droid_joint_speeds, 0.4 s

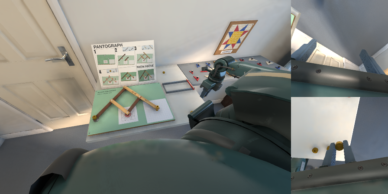R joints 104 115 -116 106 -99 79 -2, 232 -573 79, 0 0 -100, -9 -100 0, 20. L joints 125 69 -105 100 -75 105 -149, 415 379 330, 0 0 -100, 0 100 0, 110. Torso joints 448. Base. Head -35 49. Camera 93 -44 533, 54 -37 -75, -57 -82 0

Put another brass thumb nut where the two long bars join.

[0.03, -0.64, -0.11, 0.14, 0.09, -0.05, -0.97, 1.00, 0.00, 0.00, 0.00, 0.00, 0.00, 0.00, 0.00, 0.00, 0.000, 0.000, 0.000, 0.000, 0.00, 0.00]
